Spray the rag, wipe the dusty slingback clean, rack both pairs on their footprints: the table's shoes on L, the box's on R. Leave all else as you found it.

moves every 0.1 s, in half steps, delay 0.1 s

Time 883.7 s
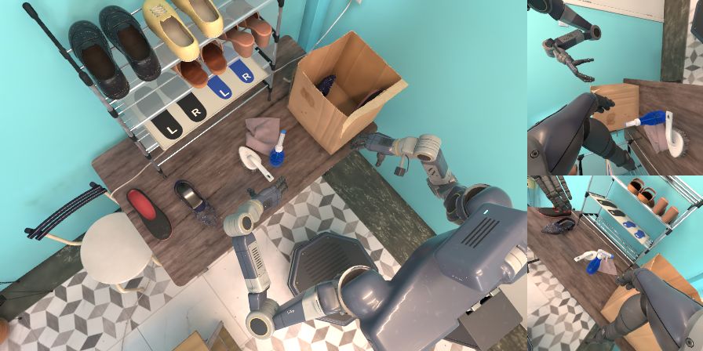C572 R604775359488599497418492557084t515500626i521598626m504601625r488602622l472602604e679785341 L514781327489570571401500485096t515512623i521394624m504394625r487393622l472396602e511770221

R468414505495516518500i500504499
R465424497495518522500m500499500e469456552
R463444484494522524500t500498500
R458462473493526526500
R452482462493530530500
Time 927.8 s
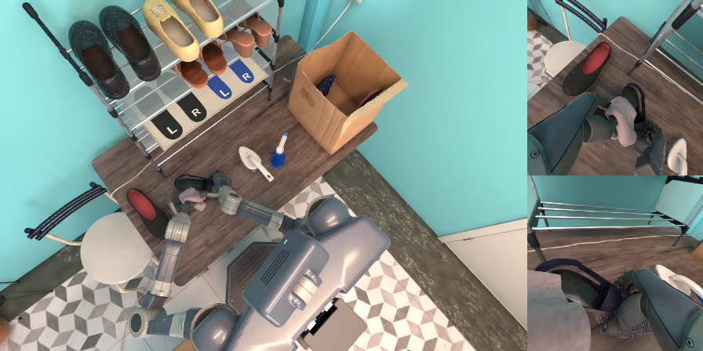C572 R459851350458591497494501600074t515503626i521591626m504594625r487593621l473588609e553819292 L448823327551561561578437499000t522435613i522418627m505461620r488435622l473433610e421791221

R518502535501470503500 L534556534e522522535
R514508528501476503500 L521558520500496500500e521520516
R509516516502484501500 L512546511500498500500e517516507
R505522507502492501500 L506528506e510508503
R503522499 L504514500
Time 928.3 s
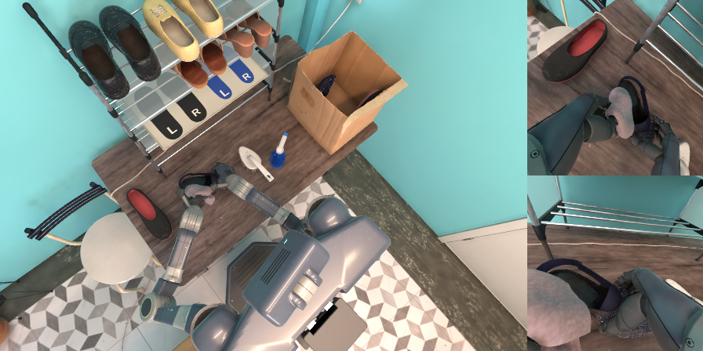C572 R461855356458590490477500597074t515503626i521591626m504594625r487593621l473588609e555818291 L452835332550561562577436501000t522435613i522418627m505461620r488435622l473433610e426796227

R503514499 L501502498
hold
R501500498
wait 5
L499498497
hold
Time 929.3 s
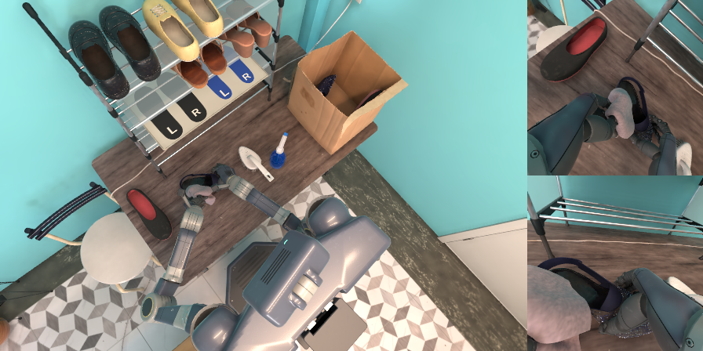C572 R462857356458590490478500597074t515503626i521591626m504594625r487593621l473589609e555818291 L452835332550561562577436501000t522435613i522418627m505461620r488435622l473433610e426796226

hold
hold
R496498498500502500500 L499532518
R495498497499504502500 L496560537
L495554538e510502533
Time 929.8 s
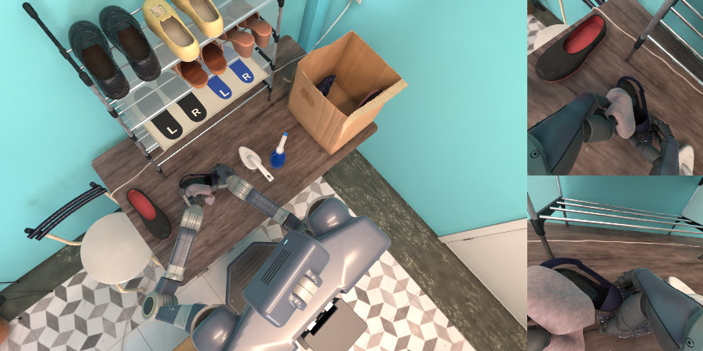C572 R461857355457590491479500598074t515503626i521591626m504594625r487593621l473589609e555818291 L451843337550561562577436501000t522435613i522418627m505461620r488435622l473433610e427797229

L499534531e504496530
L520520522501498498500e510502528
L536512517
L514502508
Rt500543494r501493500 L477492496
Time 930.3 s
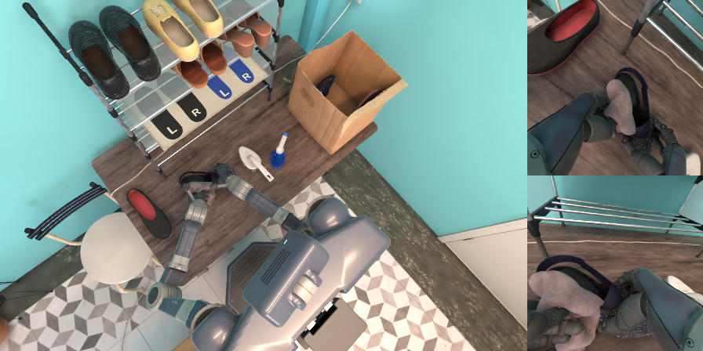C572 R461857356457590491481500598074t519504627i520593626m503594625r487592621l473589609e554819291 L452847341550561562576435502000t522435613i521417627m505462620r488435622l473433610e429798234

L456486489
L454486488e482486483
R501500494t498544493r501493500 L489496499
L527504508
L550508513
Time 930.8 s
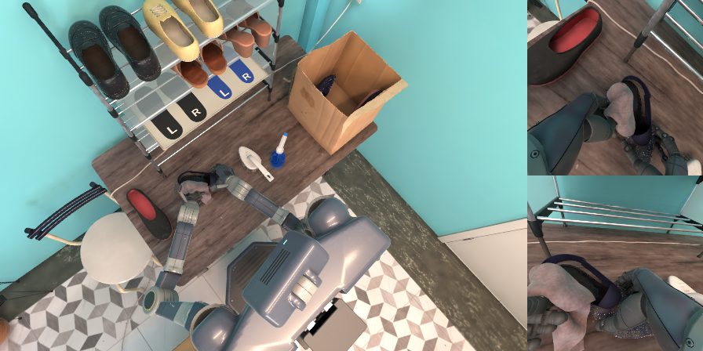C572 R461857356457590491481500598074t522505627i520593626m503594625r486592621l473590609e554818291 L448846340550560562576435502000t522435613i521417627m505462620r488435622l473433610e428797232

R500498496502498501500 L550508513
R498498495 L514500503
L473492492e485492490
L450486487
L454486488
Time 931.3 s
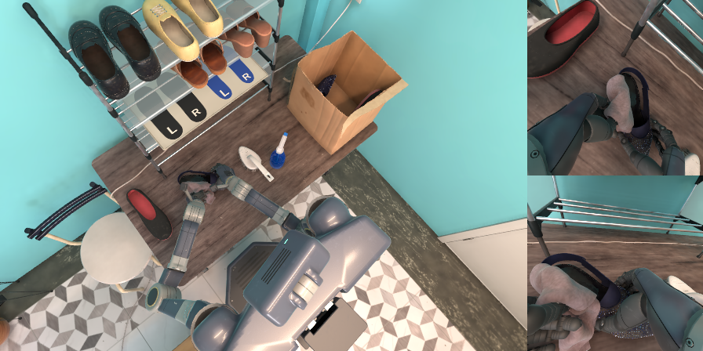C572 R460857356457590492481500598074t523505626i520593626m503594625r486592621l472590609e554819291 L447846340550560562576435501000t522435613i521417627m505462620r488435622l473433610e427797232

L492496498
L530506507
L551508512
L548508512e512502525
L512500502
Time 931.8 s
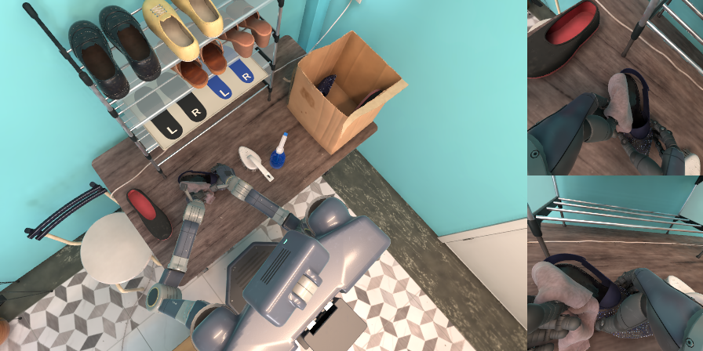C572 R461857356457590492481500598073t523505626i520593626m503594625r486592621l472590609e555819291 L454847342550560562576435502000t522435613i521417627m505462620r488435622l473433610e429798235

L473494495
L447508501
L439524508
L441520504e487488500
Ri500473499m501486499r501492500l500501500 L445506497
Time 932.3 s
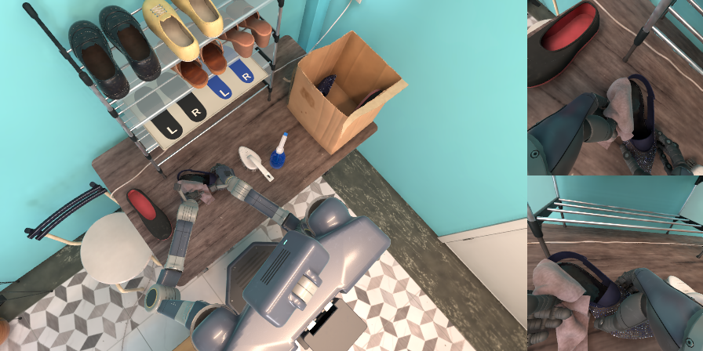C572 R461857356457590492481500598073t525505626i520594626m503594625r486591621l472590609e554819291 L440851342550560562576435501000t522435613i521418627m505462620r488435622l473433610e427796233

L448498495
L459498491
L493498496
L532498504
Rt497543493r501493500 L551498507
